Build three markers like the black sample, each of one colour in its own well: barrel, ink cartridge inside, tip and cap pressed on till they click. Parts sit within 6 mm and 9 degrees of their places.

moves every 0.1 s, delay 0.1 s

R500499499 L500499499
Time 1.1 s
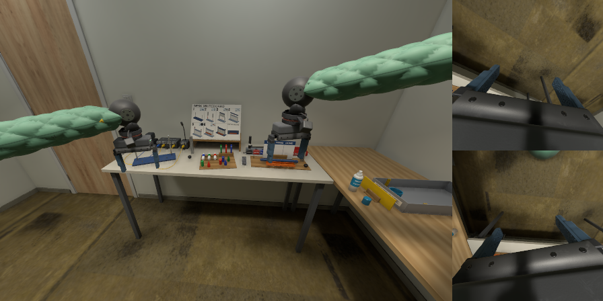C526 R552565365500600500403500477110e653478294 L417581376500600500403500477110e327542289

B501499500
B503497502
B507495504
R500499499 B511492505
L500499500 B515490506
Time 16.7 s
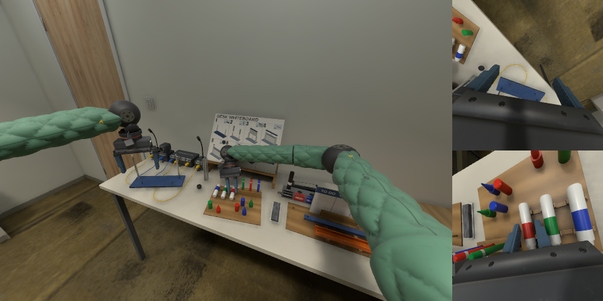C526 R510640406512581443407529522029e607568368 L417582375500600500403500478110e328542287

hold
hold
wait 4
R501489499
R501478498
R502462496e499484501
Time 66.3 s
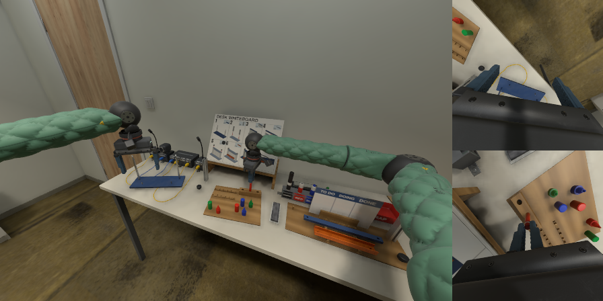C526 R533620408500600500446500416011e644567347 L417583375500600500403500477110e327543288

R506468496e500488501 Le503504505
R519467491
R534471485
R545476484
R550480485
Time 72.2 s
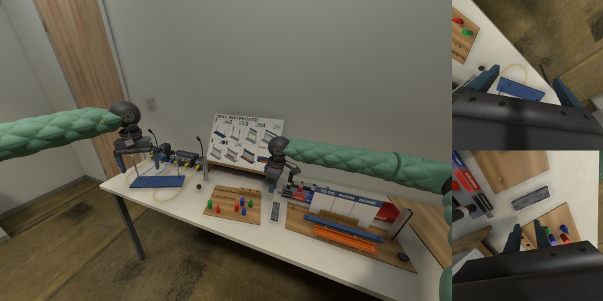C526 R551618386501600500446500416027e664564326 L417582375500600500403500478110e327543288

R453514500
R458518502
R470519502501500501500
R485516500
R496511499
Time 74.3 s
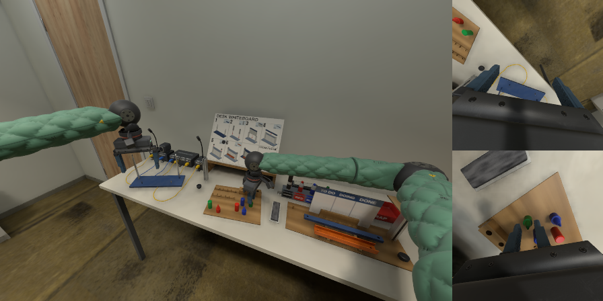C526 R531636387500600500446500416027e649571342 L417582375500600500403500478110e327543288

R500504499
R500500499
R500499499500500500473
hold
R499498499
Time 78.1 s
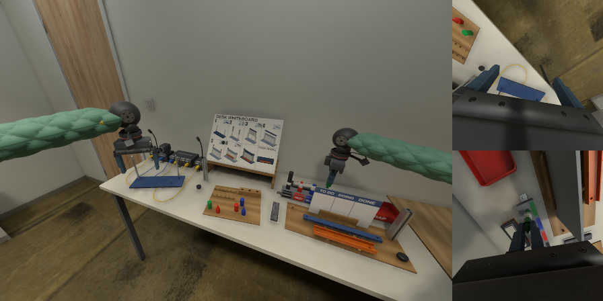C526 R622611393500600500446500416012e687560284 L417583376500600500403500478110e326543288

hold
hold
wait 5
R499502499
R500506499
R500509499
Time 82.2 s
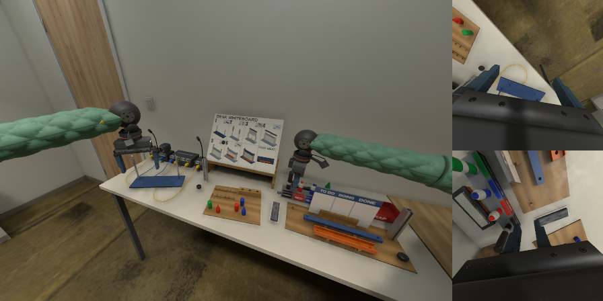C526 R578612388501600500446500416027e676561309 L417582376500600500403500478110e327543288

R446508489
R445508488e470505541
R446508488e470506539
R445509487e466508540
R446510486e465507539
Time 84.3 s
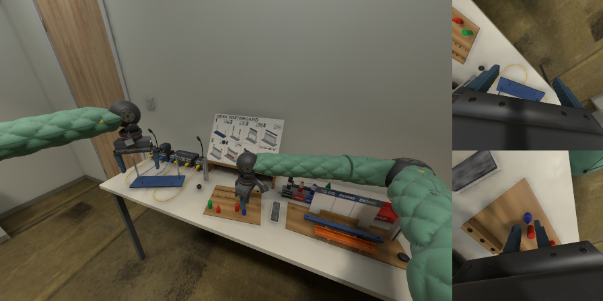C526 R522630376500600500446500416027e644570347 L417582375500600500403500478110e327542288

R500503499
R500508499
R500514499
R500517499499500501500
R500515499
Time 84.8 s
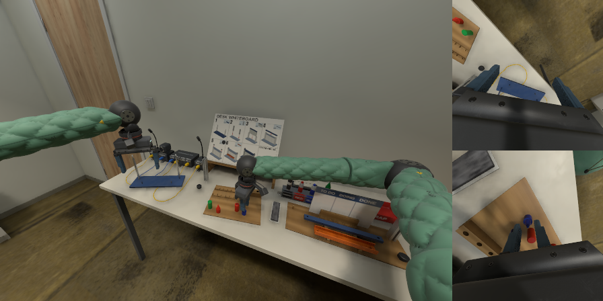C526 R522633376500600500446501416027e644572346 L417582375500600500403500478110e327542288

R500509499500500500500
R499503499
R499500499
hold
R500498499500500500473
hold
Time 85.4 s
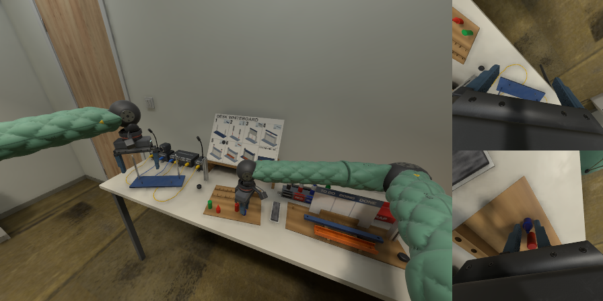C526 R522638376500600500446500416027e644574346 L417582375500600500403500478110e327542288

hold
hold
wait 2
R501491499
R505483500
R519477504
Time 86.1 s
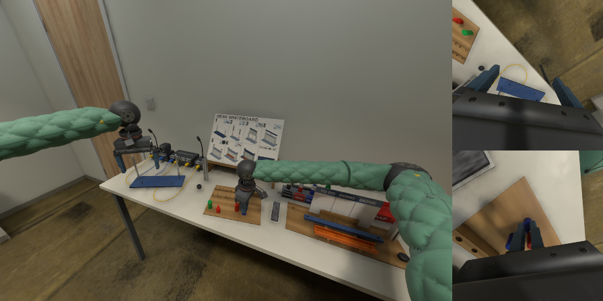C526 R522637376500600499446499416012e644574346 L417582375500600500403500477110e327542288

R535476508
R547477511e530488473
R552479513e533487469
R553481513e530488469
R553484512
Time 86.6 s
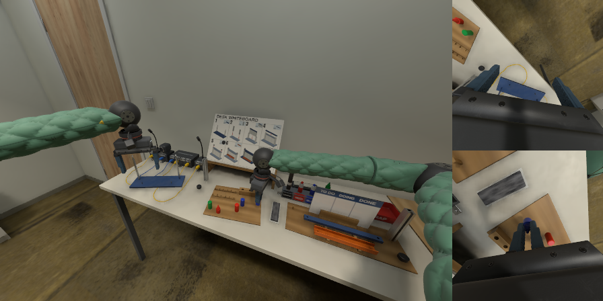C526 R540626380499600500446499416012e658567334 L417582375500600500403500478110e327542288

R553483513
R553484513
R554484513
R553484513501500499500
R553484513e516492475
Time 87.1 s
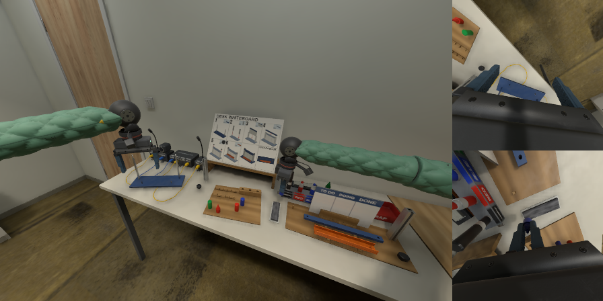C526 R569618388499600499446499416012e672563315 L417582375500600500403500477110e327542288

R554484513
R554484513
R552486512
R549488512
R540492510
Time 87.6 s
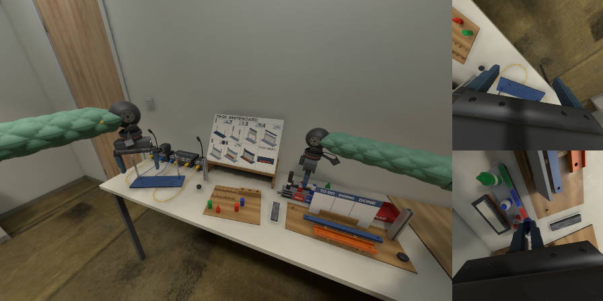C526 R595612394500600500446500416012e681561299 L417582376500600500403500477110e327543288

R525499506
R512504502
R502504499
hold
hold
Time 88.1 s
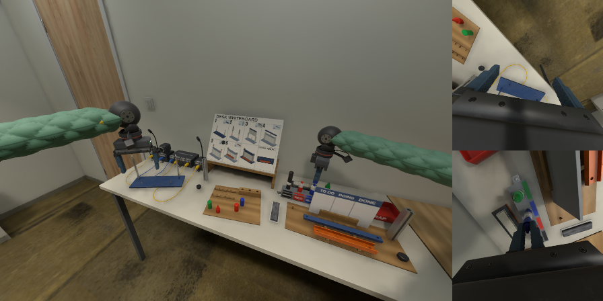C526 R609611398500600500446500416012e683561295 L417582376500600500403500477110e326543288

hold
hold
hold
R498497499
hold
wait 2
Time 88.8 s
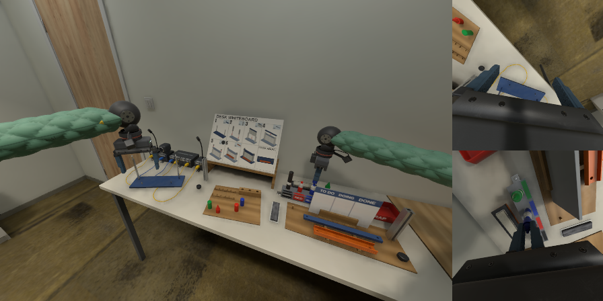C526 R609611398500600500446500416012e682561295 L417582376500600500403500478110e327543288

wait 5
R500502499
R500506498
R500509498
R499509499
R499509499
R499509499
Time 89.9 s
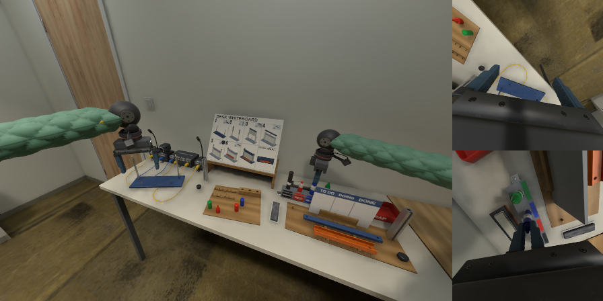C526 R609615398500600500446500416012e683561295 L417582376500600500403500477110e327542288

R500510499
R500513499
R500515499
R500514499
hold
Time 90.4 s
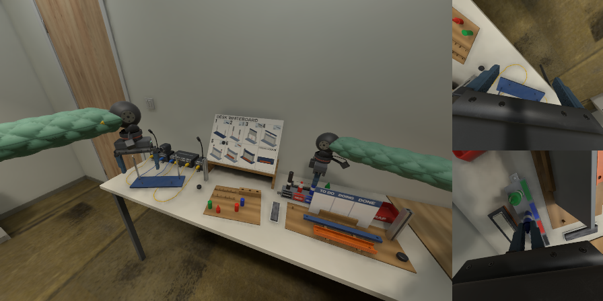C526 R610618399500600500446501416012e683562296 L417583376500600500403500477110e327543289

R500513499
hold
R500513499500500501500
hold
hold
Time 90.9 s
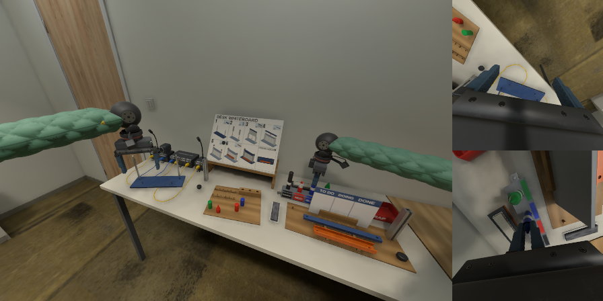C526 R610618399500600500446500416012e683562296 L417583376500600500403500477110e327543290

R501506498
R501499498500500500515
R500498498
R500498498
hold
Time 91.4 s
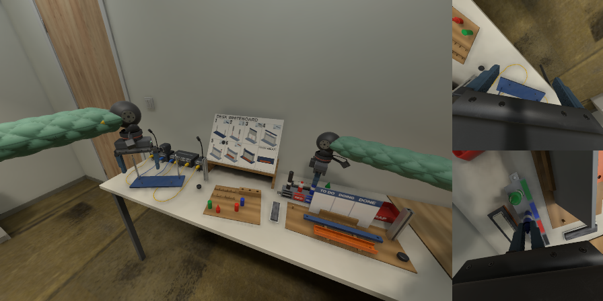C526 R609617398499600500446500416020e683562294 L417583376500600500403500478110e327543289

R499497498
R499489498
R498481499
R494477498
R487477497
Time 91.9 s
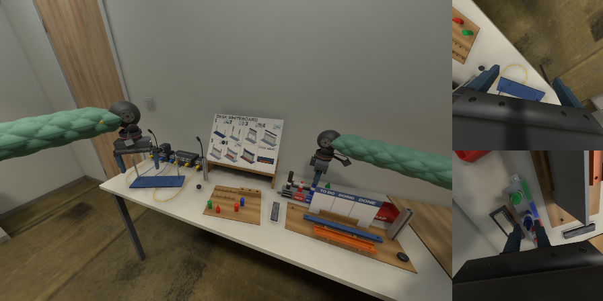C526 R609615398500600501446500416027e683561294 L417582376500600500403500478110e327542288

R471485494
R456493492e488499528
R447500491e484500534
R443503490e482501536
R442505489e479502538
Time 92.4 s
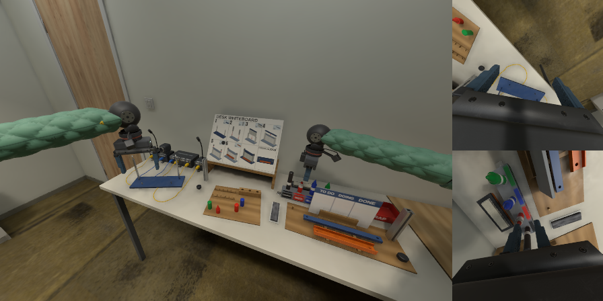C526 R593608396500600501446501416027e679561303 L417583376500600500403500477110e327543288

R444505490
R443506489
R445507489
R444506489
R442507489e465505543
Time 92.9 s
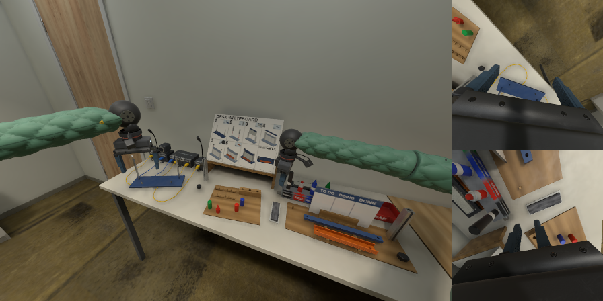C526 R563612391500600501446501416027e668562320 L417582375500600500403500478110e327542288

R442507489e464503542
R444506490
R443506490
R442506490
R444508489e456507537
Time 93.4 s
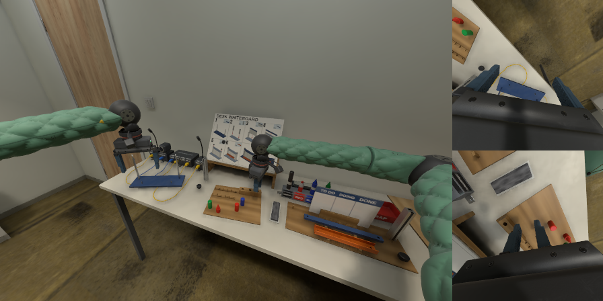C526 R533616386500600501446501416027e651564341 L417582375500600500403500478110e327542288

R444508489e452507536
R444508490e451509534
R445510490e451511531
R448514490e450512528
R457516491e457510522
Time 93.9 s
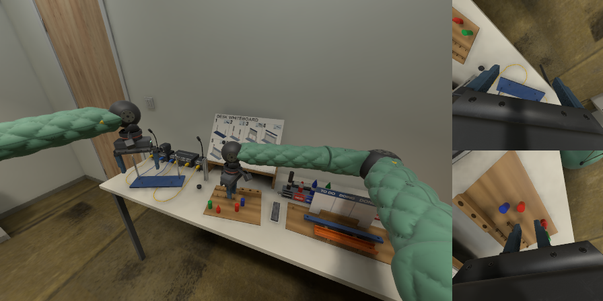C526 R507621381500600500446501416027e628568358 L417582375500600500403500478110e327542288

R474517494e472511513
R490514497
R499509499
hold
hold
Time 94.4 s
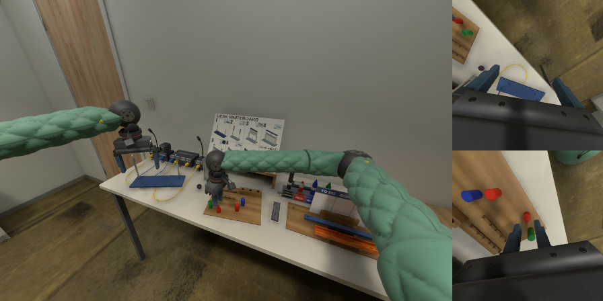C526 R491629378500600500446500416027e617571364 L417582375500600500403500478110e328542287

hold
hold
hold
R502499499
R503499499
hold
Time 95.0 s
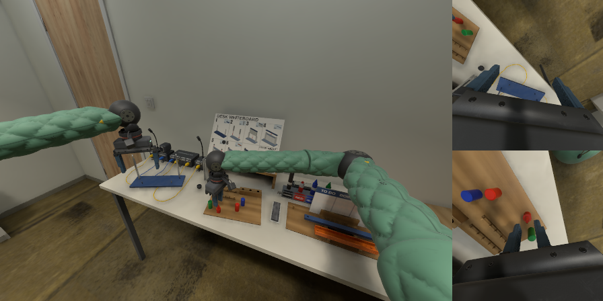C526 R491629379500600501446500416027e617571364 L417582375500600500403500477110e328542288

hold
hold
R500503499499499500500
R500508499
R500514499
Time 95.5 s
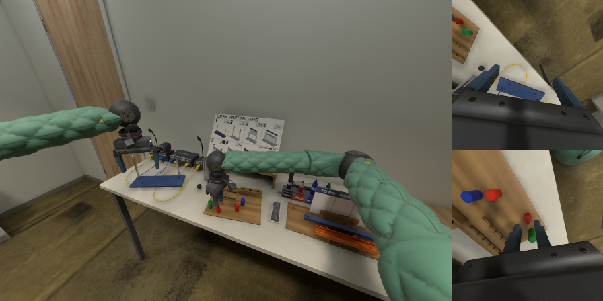C526 R492631379500600500447500415027e617572364 L417582375500600500403500478110e328542288

R500518499
R500516499
R500509499
R500503499
hold
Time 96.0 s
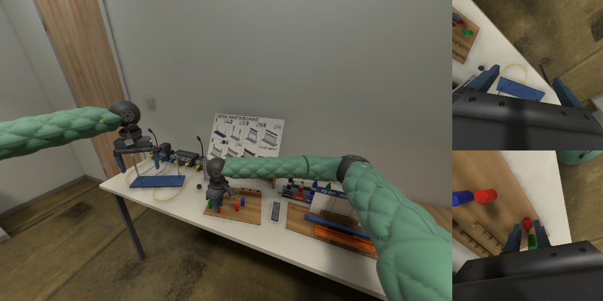C526 R492638379500600500447500415027e617576363 L417582375500600500403500478110e328542288

hold
R501499499500500500473
hold
hold
hold
hold
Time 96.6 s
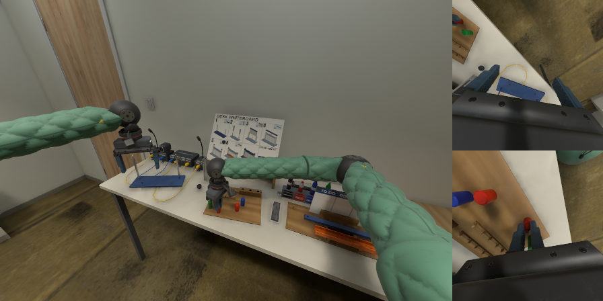C526 R492638379500600500447500415013e617576363 L417582375500600500403500477110e328542288

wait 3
R502492499
R505483499
R518475498
R532470497e526485488
R545471498e536484481
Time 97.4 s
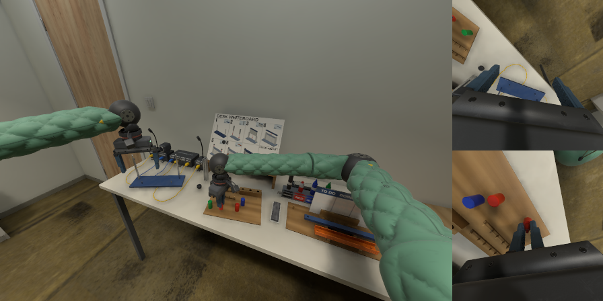C526 R497631378500600500447500415012e620574362 L417582375500600500403500478110e328542287

R550474499e542486476
R552478501
R553480503
R551482504
R552483506
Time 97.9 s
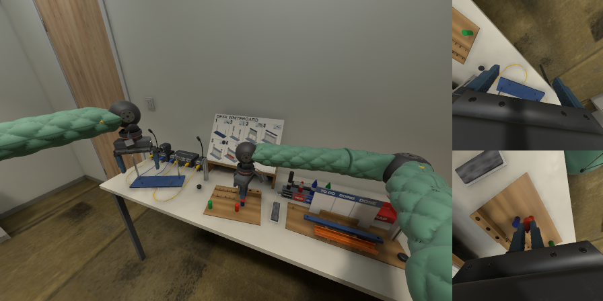C526 R520620379499600500447499415012e642566348 L417582375500600500403500478110e327542288

R553483508
R553485509e532493468
R552486511500501499500e528493470
R552487512e525494471
R551489513
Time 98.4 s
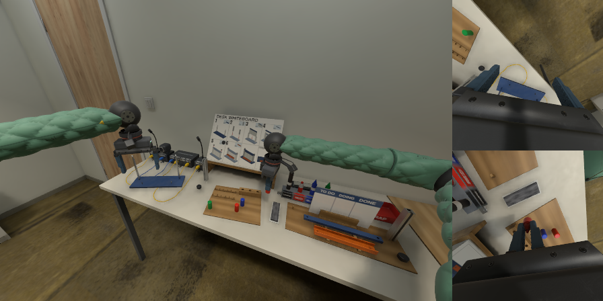C526 R551612384500600499446499416012e662563329 L417582375500600500403500478110e327542288

R551489515
R551490518
R550491519
R550493521
R549495521
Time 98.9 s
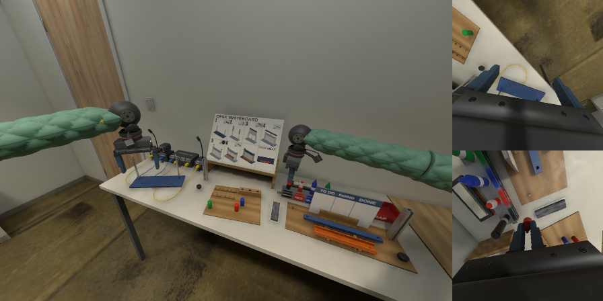C526 R578607394500600499446499416012e673561313 L417582375500600500403500477110e327542288

R545499522e507498491
R537503520
R523507513
R509510505
R502506501501500500500
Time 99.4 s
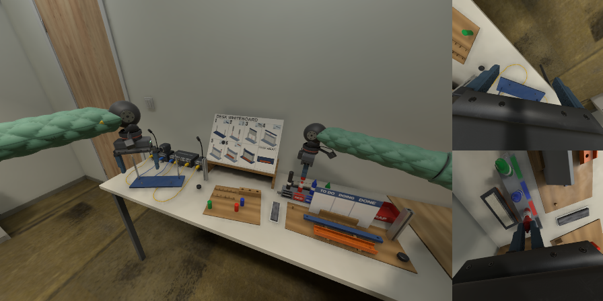C526 R597610403500600499446499416012e677561306 L417582375500600500403500477110e327542288

hold
hold
hold
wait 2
R498498498
R497498498
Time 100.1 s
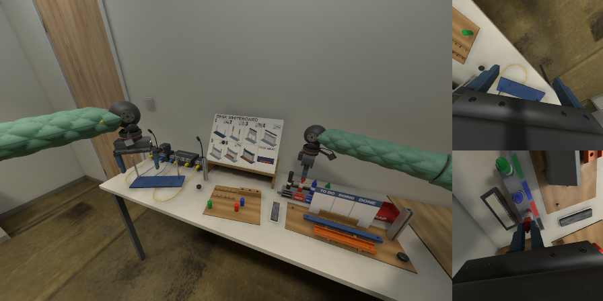C526 R597611404500600500446500416012e677561306 L417582375500600500403500477110e327542288

hold
hold
R499498499
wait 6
R500501498
R500505498
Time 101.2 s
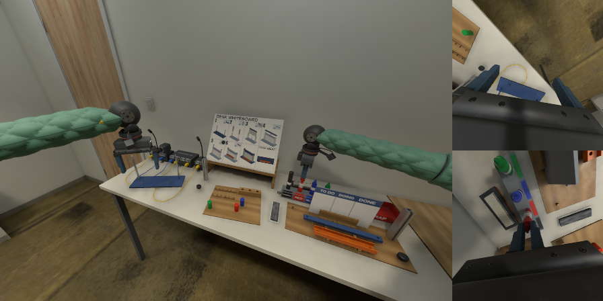C526 R596611403500600500446500416012e677561306 L417582375500600500403500478110e327542288

R500508498
R499509499
R499509499501500499500
R499509499
R500509498
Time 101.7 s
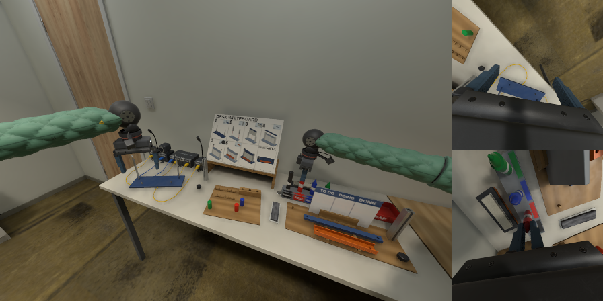C526 R596616403500600500446500416012e677562306 L417582375500600500403500478110e327542288

R500511499
R500513499
R500513499499500500500
hold
hold
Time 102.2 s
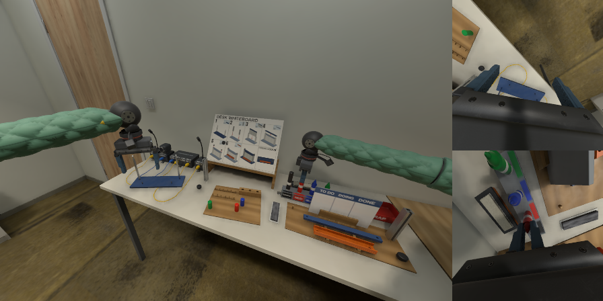C526 R597618404501600501446501416012e678563307 L417583376500600500403500477110e327543289

hold
hold
R500505498
R500499498500500500515
R500497498
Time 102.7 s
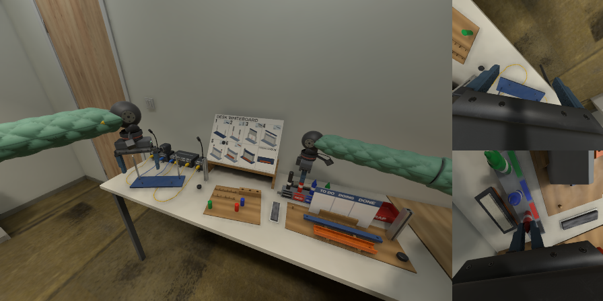C526 R596617404501600500446501416012e677563307 L417583376500600500403500477110e327543289

hold
hold
hold
hold
R500498499
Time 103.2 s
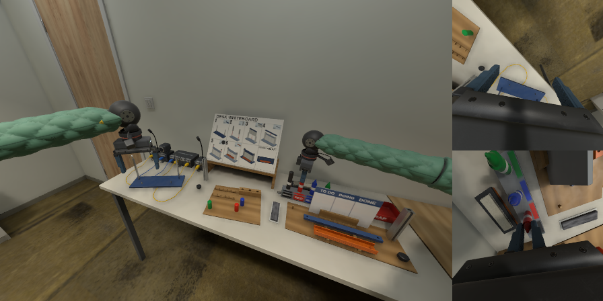C526 R596617403500600500446501416026e678563306 L417582375500600500403500478110e327542288

hold
R499497499
R499490499
R499481499
R494472497
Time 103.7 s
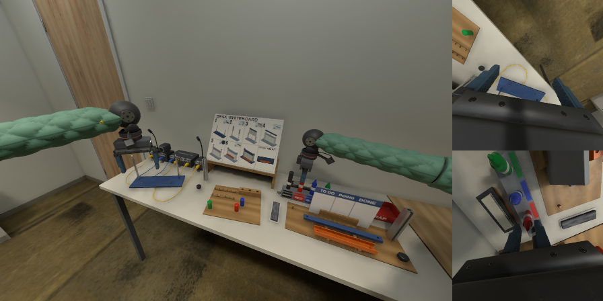C526 R596615403501600500446500416027e677562306 L417582375500600500403500478110e327542288

R487468495500500500506e494494513
R471473492e489494521
R456482489e484497528
R447492488e480501533
R445498488e478502535
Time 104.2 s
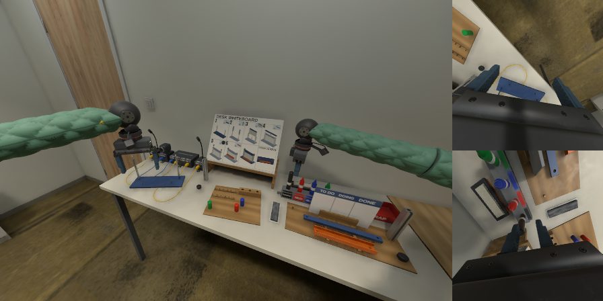C526 R582603400501600500446501416033e674560312 L417583376500600500403500477110e327543288

R443502487e475502537
R445504488e474502536
R445506488e471503537
R444507488e469504537
R445508489e465505538
